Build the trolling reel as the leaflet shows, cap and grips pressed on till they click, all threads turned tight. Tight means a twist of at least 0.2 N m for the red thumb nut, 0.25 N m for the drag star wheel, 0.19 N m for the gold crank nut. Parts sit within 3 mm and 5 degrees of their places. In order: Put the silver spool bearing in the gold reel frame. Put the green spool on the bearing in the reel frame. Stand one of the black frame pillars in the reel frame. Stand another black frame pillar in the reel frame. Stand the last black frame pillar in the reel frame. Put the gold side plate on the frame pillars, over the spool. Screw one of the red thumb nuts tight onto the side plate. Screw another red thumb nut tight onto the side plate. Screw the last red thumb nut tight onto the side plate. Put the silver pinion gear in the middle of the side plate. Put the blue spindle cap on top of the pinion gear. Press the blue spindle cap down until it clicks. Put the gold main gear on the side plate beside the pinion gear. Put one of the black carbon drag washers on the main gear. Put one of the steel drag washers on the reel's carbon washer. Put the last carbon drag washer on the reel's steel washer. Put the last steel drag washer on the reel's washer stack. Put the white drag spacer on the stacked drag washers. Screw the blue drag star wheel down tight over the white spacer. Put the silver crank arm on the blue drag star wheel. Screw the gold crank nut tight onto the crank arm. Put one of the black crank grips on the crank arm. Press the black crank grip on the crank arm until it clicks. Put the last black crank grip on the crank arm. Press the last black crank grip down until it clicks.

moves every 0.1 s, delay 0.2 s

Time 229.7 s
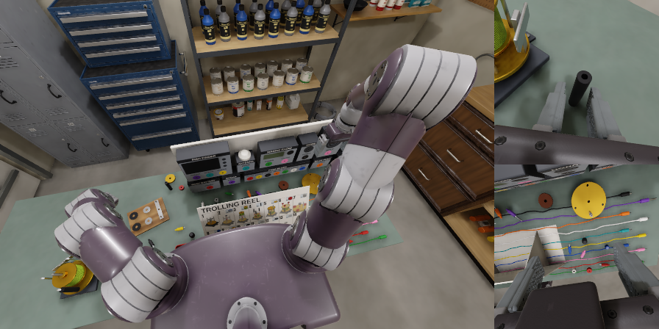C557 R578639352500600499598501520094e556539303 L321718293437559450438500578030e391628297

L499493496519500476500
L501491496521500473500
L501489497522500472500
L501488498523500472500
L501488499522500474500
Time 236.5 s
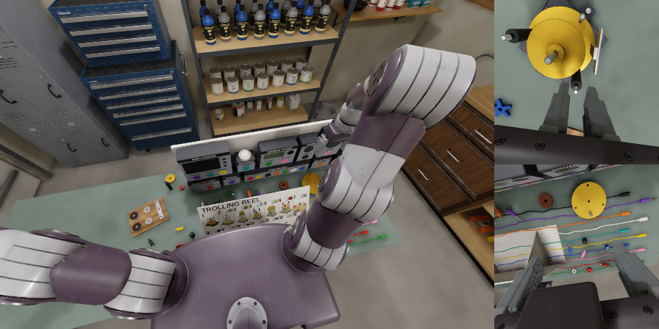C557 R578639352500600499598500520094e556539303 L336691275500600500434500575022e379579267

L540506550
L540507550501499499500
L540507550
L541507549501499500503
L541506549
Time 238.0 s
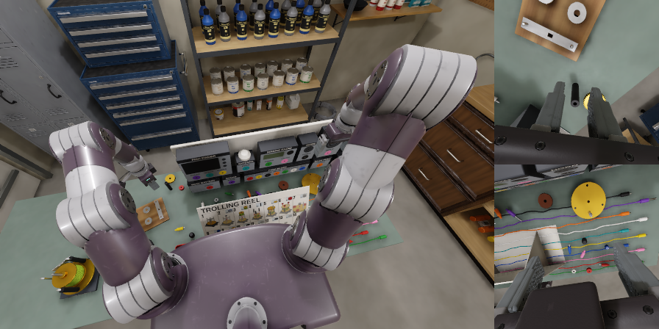C557 R578640351500600499598501520094e555538302 L397696350500600499431501573032e415581315

hold
hold
hold
hold
hold
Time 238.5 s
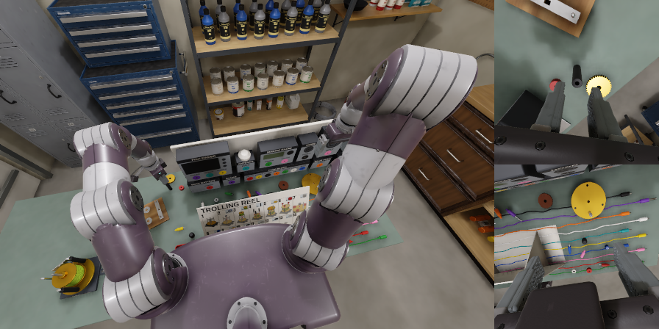C557 R578639351500600499598501520094e555538302 L402700356500600499431501573032e419585319

L500511500
L499522499501500500500
L499524499
L499519499
L500510499
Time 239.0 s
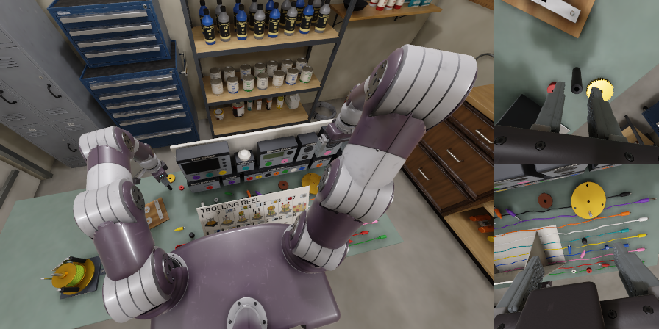C557 R578640351499600499598501520094e555538303 L402706356500600500431500573032e418589320

hold
hold
L500499499500500500468
hold
hold
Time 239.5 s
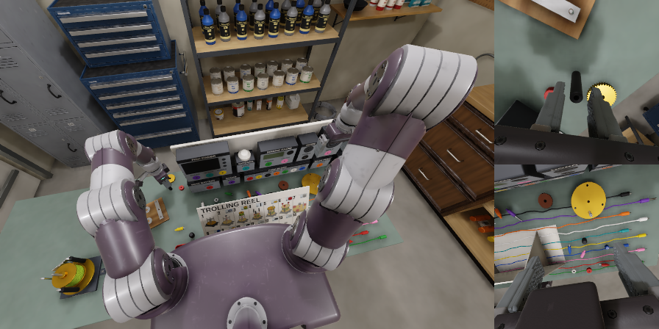C557 R578640351499600499598501520094e555538302 L402710356500600500431500573027e418594321

hold
L500497498
L498486496
L494473492
L483469477
L471471462
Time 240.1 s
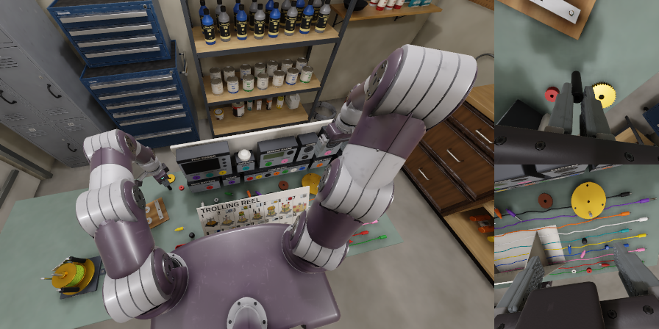C557 R578640351500600499598501520094e555538302 L402708356500600501431500573015e418591320

L464475453
L461480450
L460482450499501501500
L460483450
L461483450
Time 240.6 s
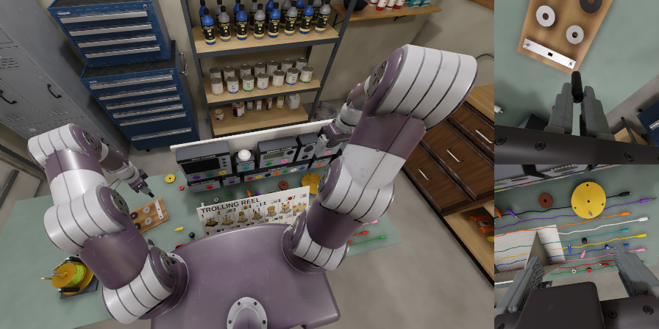C557 R578639351499600499598501520094e555538303 L387694338501600501431499573015e408576307

L461483449499501500500
L460482449
L460482449
L461482449
L461483449499501501500
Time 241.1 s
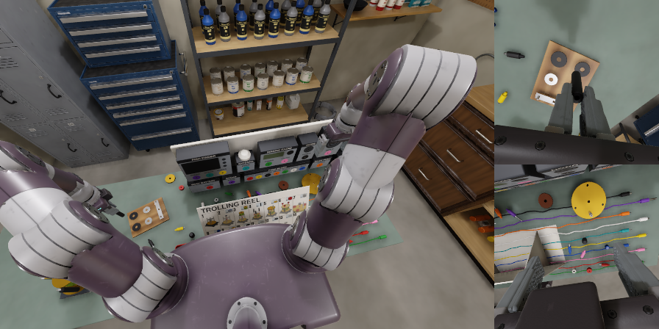C557 R578639352499600499598501520094e555539303 L365684312501600501432499574015e396568289

L461483450
L461483449
L460485448
L460488448499501500500
L460491448
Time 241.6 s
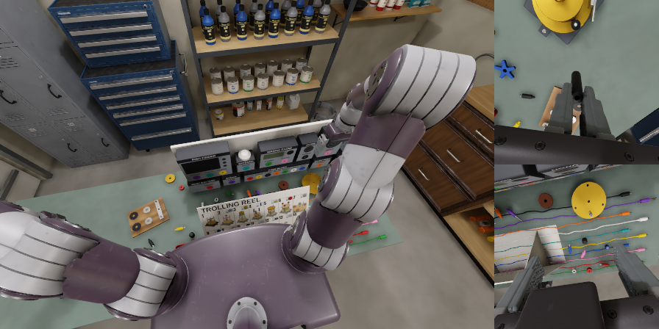C557 R578639352499600499598501520094e556539303 L344676286500600501433499574015e388565272

L461495450
L468500459499500501500
L477503470
L488503484
L497501494
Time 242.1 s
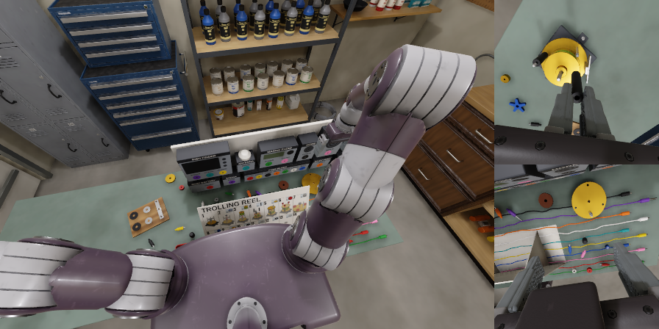C557 R578639352500600499598501520094e556539303 L324672262501600501434500575015e379573258

hold
L501498500
L501499500
L501504501500501500500
L501509501
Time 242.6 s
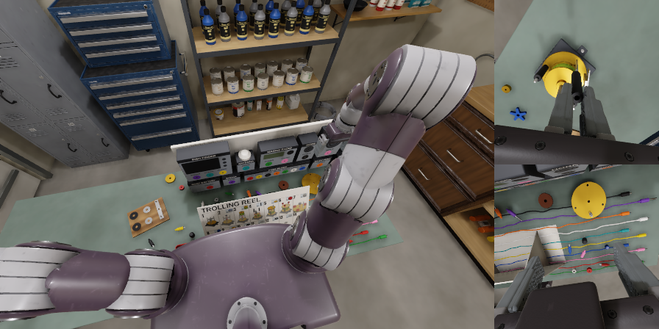C557 R578639352500600499598501520094e556539303 L320673257500600501434500575015e378576255

L500511501
L501510500
L501506500
hold
L501499500
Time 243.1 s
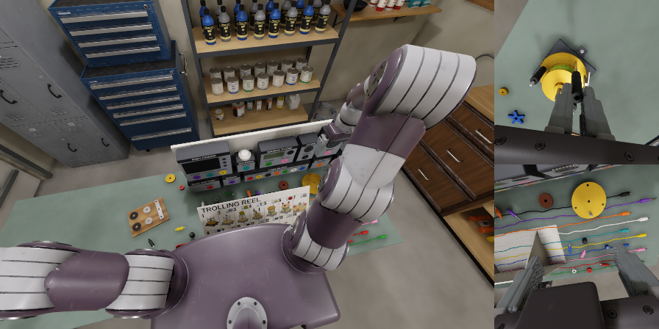C557 R578639352500600499598501520094e556539303 L321678258500600500435500576015e376579256

hold
hold
hold
L501509499
L501521499
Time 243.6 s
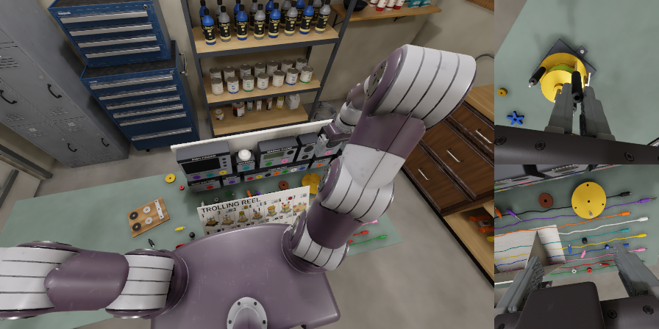C557 R578639352500600499598501520094e556539303 L321679258500600500435500576015e376579256

L501528499
L500528500
L500529500
L500528500
L500523500
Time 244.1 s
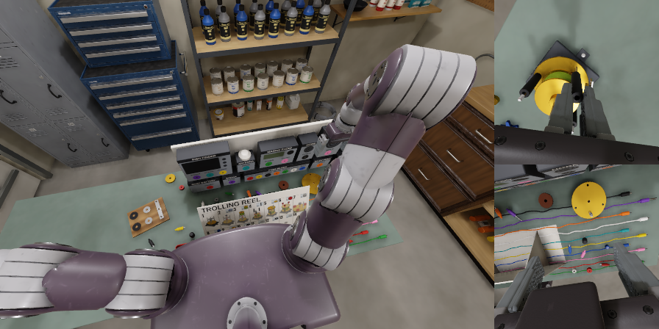C557 R578639352500600499598501520094e556539303 L321691258501600500434500576015e374587256

L500517500
L500509500
hold
hold
R504514499500488500491 L500499500500500500510
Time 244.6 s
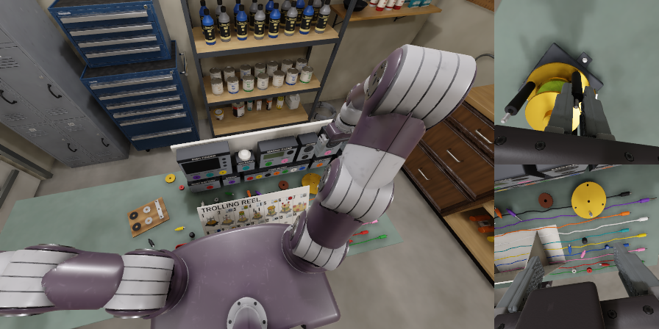C557 R578639352500600499598501520094e556539303 L321701258500600500434500576015e371595256

R507531499501475499473 L500497500500500500507
R511547499501462499500 L500486501
R514557499500453500482 L503472501
R516563498500449500500 L510459504
R517565497500448499483 L519455510
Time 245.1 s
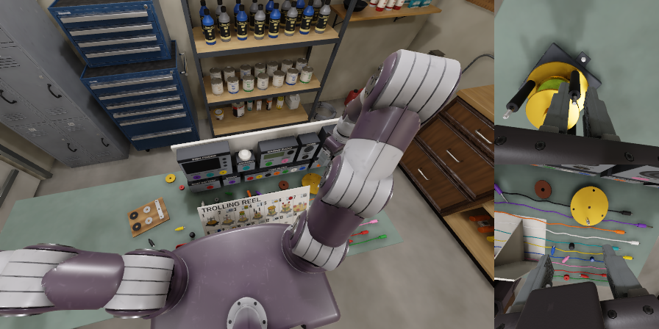C557 R581654351500600500581500558053e560543309 L321697258500600500434500576022e372594256

R516564497501447499500 L534466519
R514561497501450499494 L547480527
R510551498501462499500e512525512 L553488531e523463519
R507539498501476499500e513531515 L554489532e513480511
R503521498500488500500e508515508 L554490531e526472520
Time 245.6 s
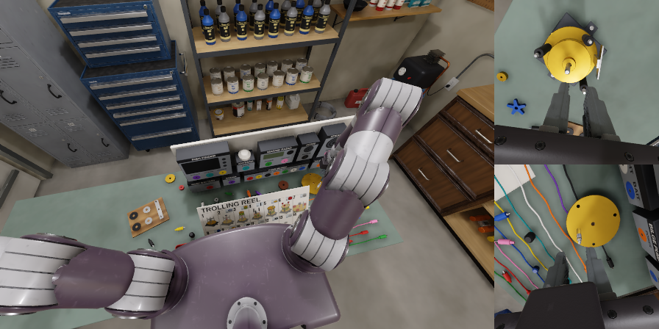C557 R588688350500600499502501600026e573564326 L336680267499600500434499575022e381573260

R501507499e502506503 L554489531
Re499501500 L555489531
L554489531
L554489531
L554490532501500499500
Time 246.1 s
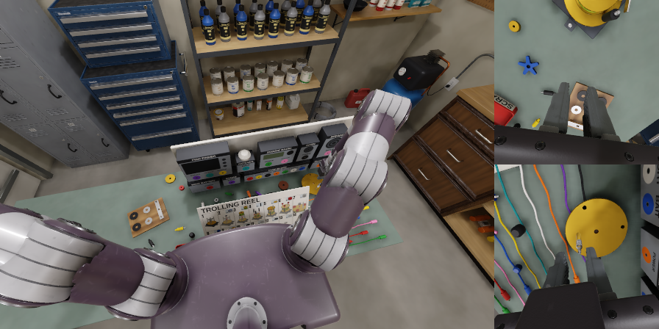C557 R589696350500600499486501599026e577573329 L365675284499600500434500575022e396558271

L554490532
L553490530
L543491524
R500499498 L532493517
L517496509
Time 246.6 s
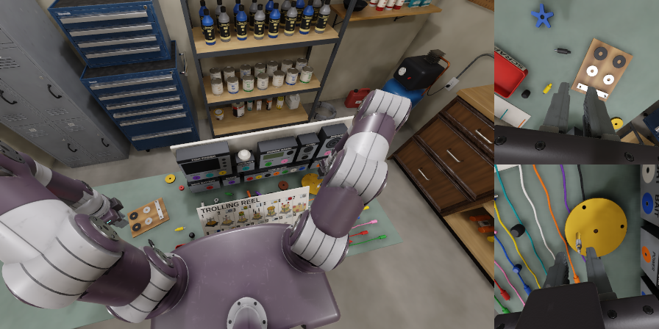C557 R589696350500600500487500599026e577573329 L392670300499600500434500575022e414549280

L506499502
hold
hold
hold
hold
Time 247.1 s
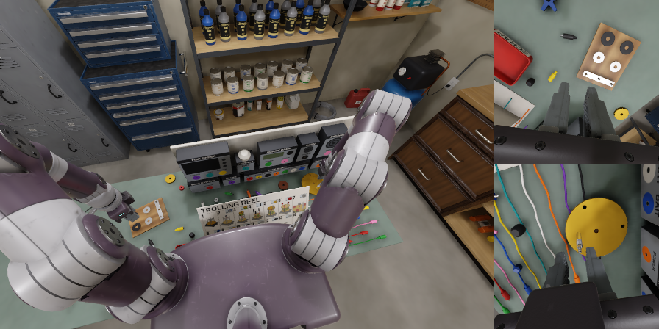C557 R589696350500600500487500599026e577573329 L399669304500600500434500575022e419547282

hold
R500498498
hold
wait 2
R501508501
R501516503
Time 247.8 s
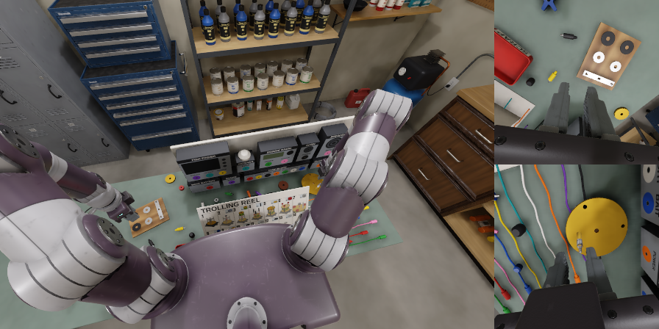C557 R589696349500600500487500599026e577573329 L399669304500600500434500575022e419547282

R501519502501501499500
R500518500
R500517498500500500500
R500517499
R500517499
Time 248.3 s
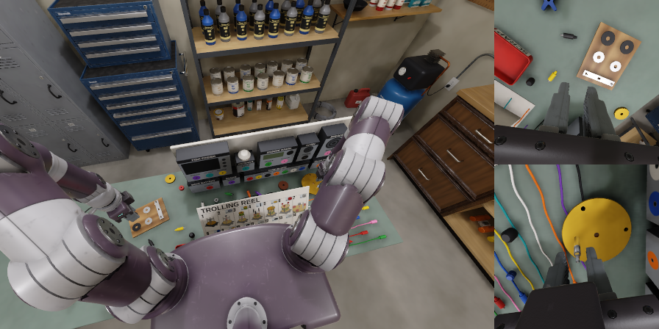C557 R589704350500600500487500599026e578580332 L399669304500600500434500575022e419547282

R500515499
R500509499
hold
hold
hold
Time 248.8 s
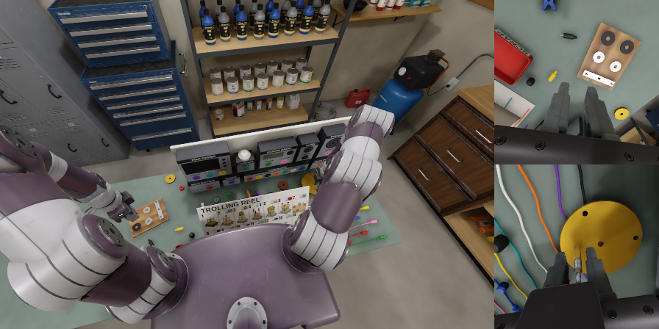C557 R590712350500600500487500599026e580588334 L399668304500600500434500575022e419547282

hold
R499499499500500500474
hold
hold
hold
R500497499
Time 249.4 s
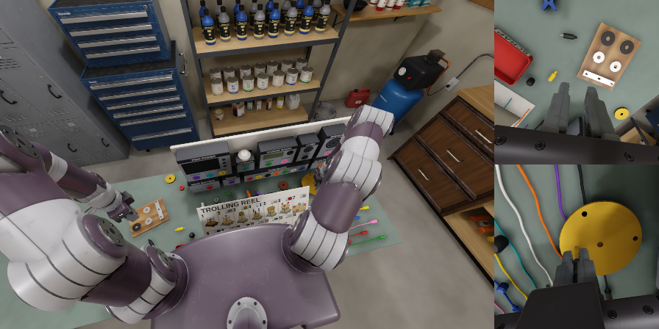C557 R590712350500600499487501599009e579588334 L399669304500600500434500575022e419547282

R498486499
R495473498501498500500
R483461495501494500500
R470454492500490500500
R461452490500486500500
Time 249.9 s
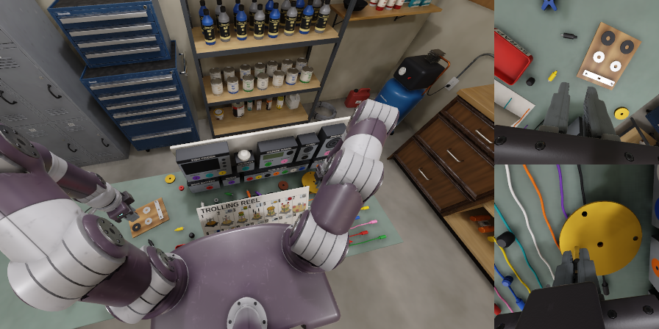C557 R588705350500600500485500599009e578582333 L399668304500600500434500575022e419547282

R457455490500485500500
R455457490500485501500
R455457489499484501500
R455458489499484501500
R454459489500484501500
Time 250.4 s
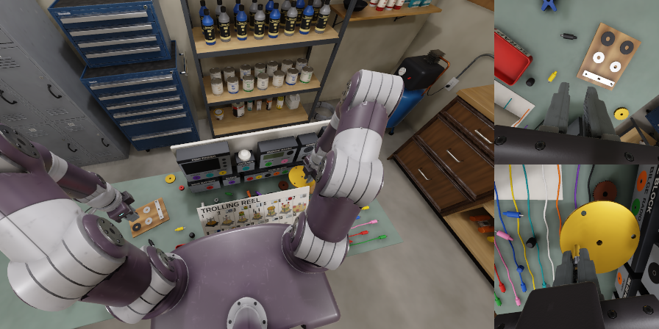C557 R567681345501600500460500592009e561559326 L399669304500600500434500575022e419547282

R452461488500483501500
R450464487500482501500
R447469487500481501500
R446472487500481501500
R445474487500481501500
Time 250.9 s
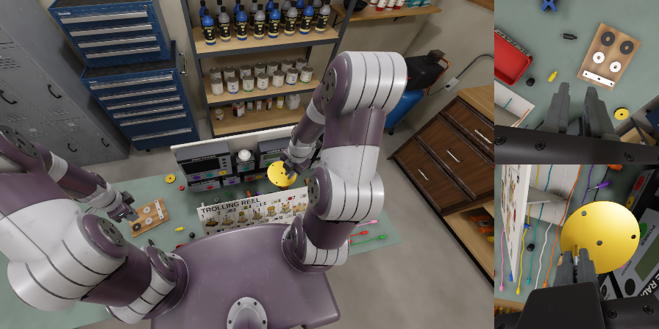C557 R541661340501600500433500575009e542542310 L399669304500600500434500575022e419547282

R444475487500480502500
R444475487500480502500
R447476487499481501500
R456480489499485501500
R467485492500489502500
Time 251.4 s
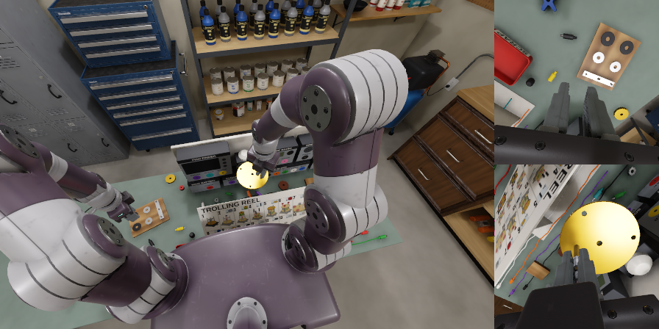C557 R512648334501600501411501546009e531536295 L399669304500600500434500575022e420547283

R482492496500494502500
hold
hold
hold
hold
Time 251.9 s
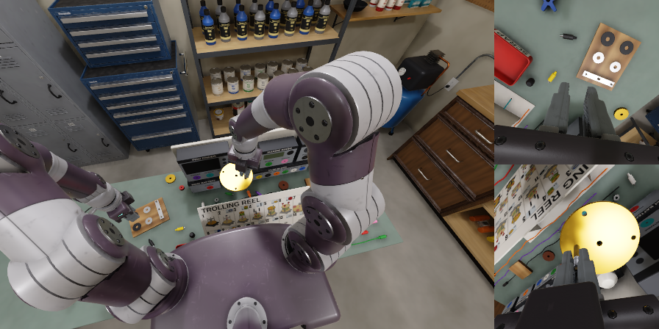C557 R500643331500600500406500533009e527535292 L399669304500600500434500575022e420547283

hold
B500502502
B498509508
B495519517
B493530527
B491539536
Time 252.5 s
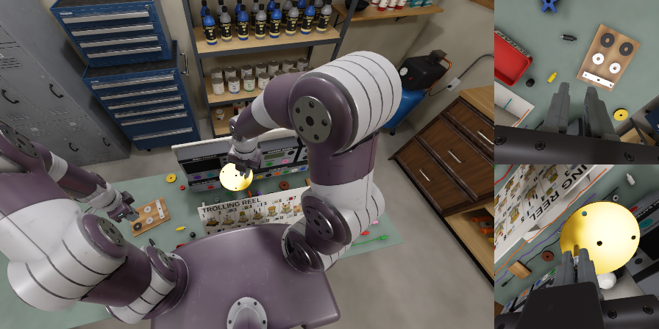C557 R500643331500600500406500533009e526535291 L398668304500600500434500575022e418547282

B489547543
B486554548
B485559553
B484561556
B483562558
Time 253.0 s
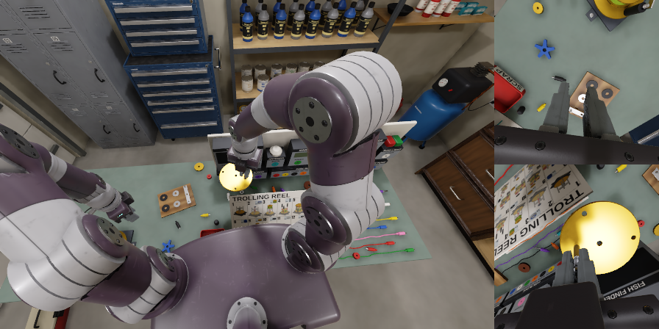C557 R500643331500600500406500533009e527535291 L399669303500600500434500575022e419547282

B483563558
B484561556
B485558552
B487553548
B489546542
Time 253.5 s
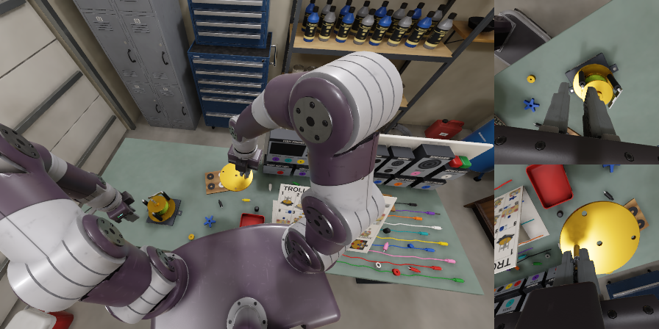C557 R501643331500600500406500533009e528535291 L399669304500600500434500575022e420547282

B491538535
B493529526
B495519517
B498509508
hold
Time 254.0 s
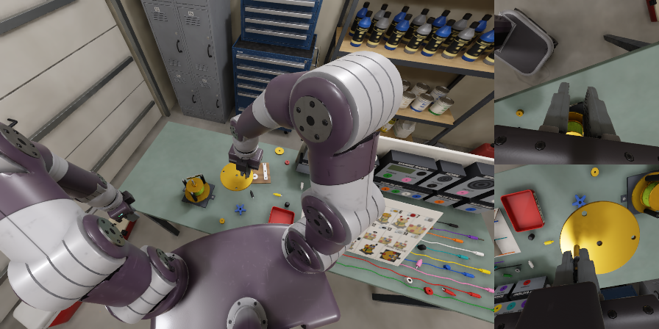C557 R501643332500600500406500533009e529535292 L400669304500600500434500575022e422547283

hold
hold
hold
hold
hold
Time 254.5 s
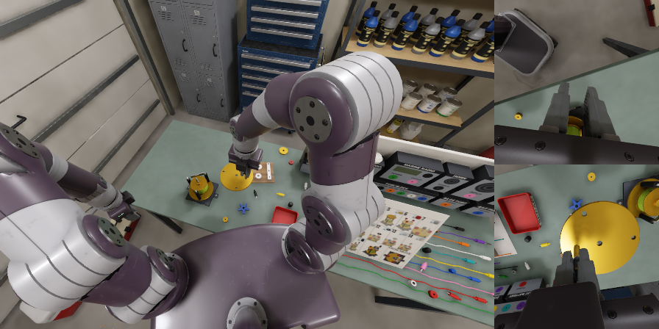C557 R500643331500600500406500533009e526535291 L399668304500600500434500575022e419547282

hold
hold
R493507502
R482515504
R470524505
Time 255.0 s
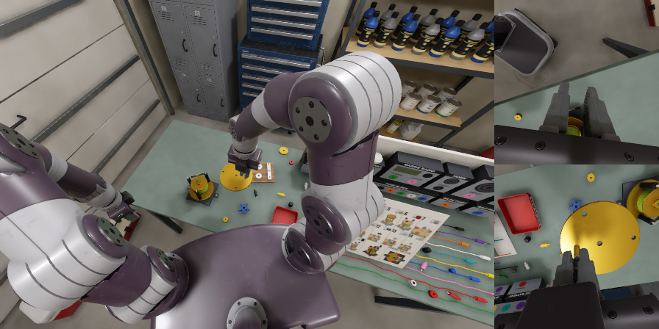C557 R500643332500600500406500533009e527535292 L399669304500600500434500575022e420547283

R460531508
R457535509
R457536509
R458535508501499502500
R460534507
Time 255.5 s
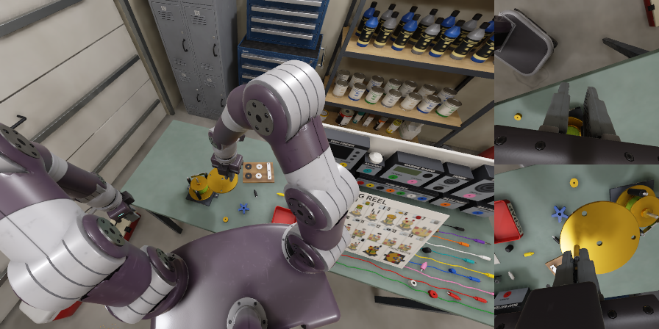C557 R484657336501600499406501533009e512545304 L399669304500600500434500575022e420547282

R469529505
R479522504
R490511502500500501500
hold
R501498499
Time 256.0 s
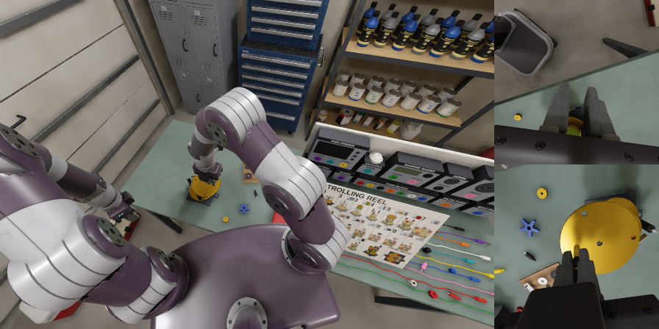C557 R466675340500600500405500533009e496561312 L399669304500600500434500575022e420547282

hold
hold
hold
R490498508
R479498517
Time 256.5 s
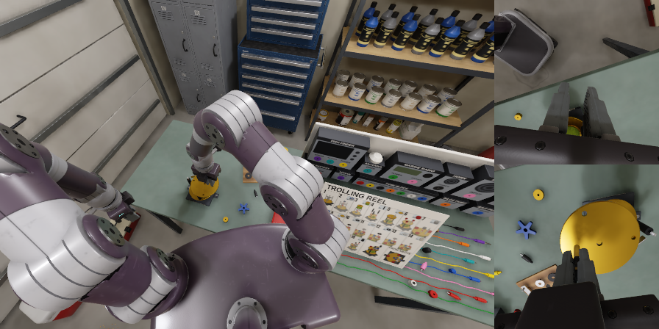C557 R464676340500600500405500532009e495562313 L399669304500600500434500575022e420547282

R475499521501499501500
R477499519501499501500
R486498512
hold
hold
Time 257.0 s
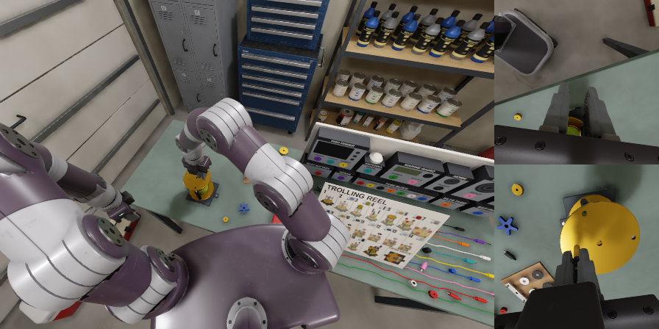C557 R454676349500600500405501532009e491568316 L399669304500600500434500575022e420547282

hold
hold
hold
R500500500
R501501499
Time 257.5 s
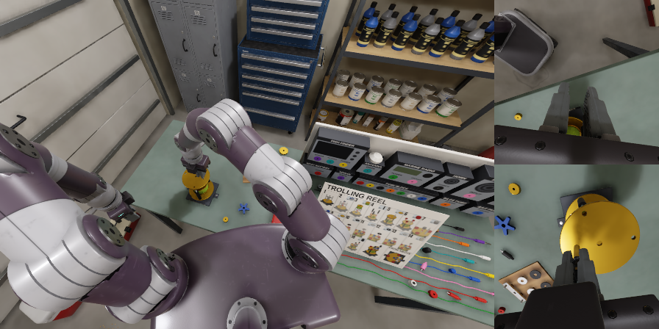C557 R454676349500600500405500532009e491569316 L399669304500600500434500575022e420547282

R502505499
R502509499
R501506499
R501501499
hold
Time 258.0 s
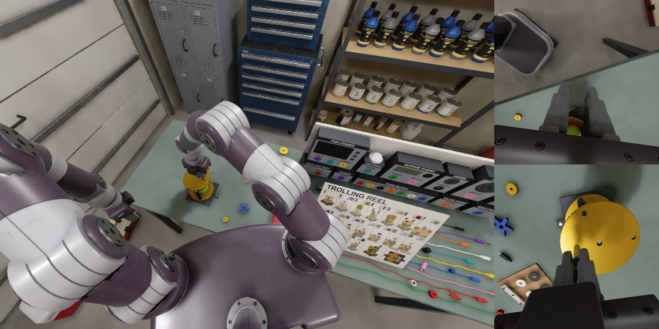C557 R454679349500600500405500532009e490571317 L399669304500600500434500575022e420547282

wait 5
R502498499
hold
hold
hold
R501503499
R501507499
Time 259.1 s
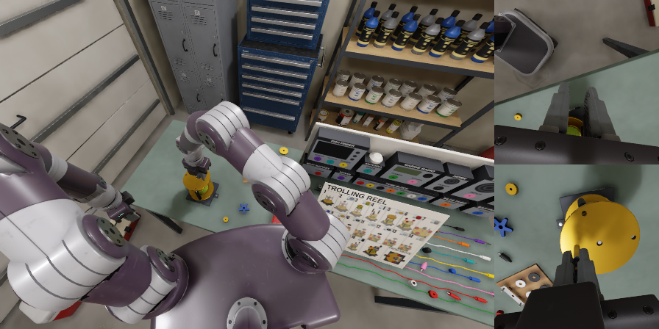C557 R454679349500600500405500532009e490571317 L399669304500600500434500575022e420547282

R501509500
R501508499
R502504499
hold
hold
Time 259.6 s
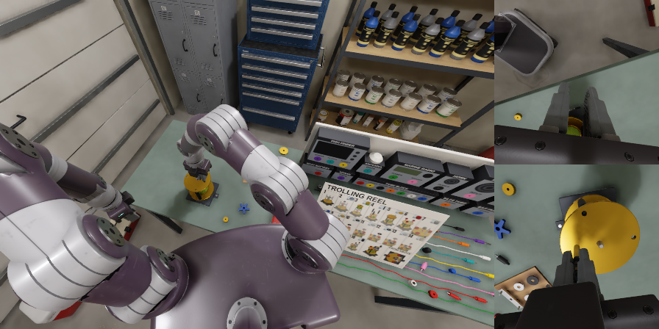C557 R454683349500600500405500532009e489574318 L399669304500600500434500575022e420547282

hold
R501502499
R501506499
R501507499
R501506499
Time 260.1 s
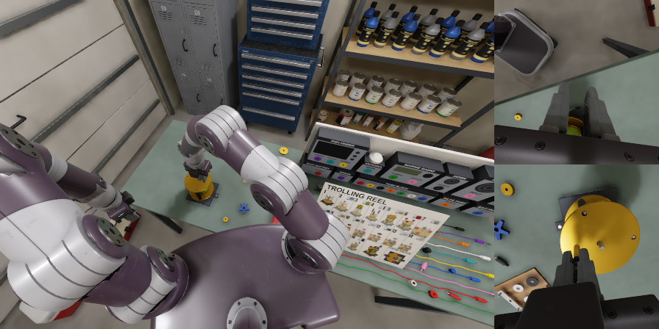C557 R454684349500600500405500532009e489574318 L399669304500600500434500575022e420547282

R501503499
hold
hold
R502499499500500500510
R501499500500500500507
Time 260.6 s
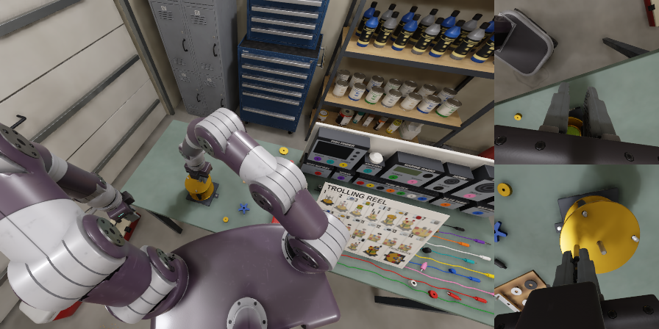C557 R454687349500600500405500532009e488577319 L399669304500600500434500575022e420547282

hold
hold
R502497499
R502485499
R504472499
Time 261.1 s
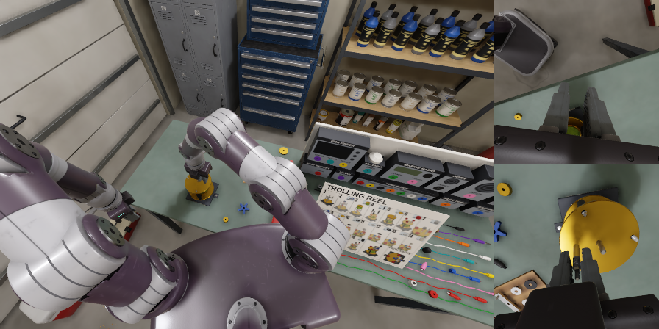C557 R454687349500600500405500532016e488577319 L399669304500600500434500575022e420547282

R513460498500502500500
R525456497500505500504
R543468497500509500500
R557483497499512500500
R564491497499514499500
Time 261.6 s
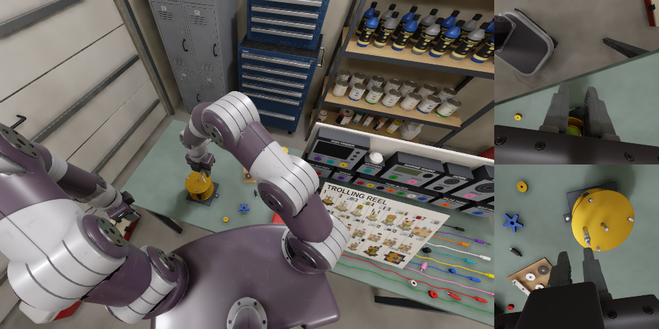C557 R461670349499600501407499536020e495564315 L399669304500600500434500575022e420547282

R565492496500514499504
R564492494500513499500
R564491493500513499500
R564492491500514499500
R565492488499514499505
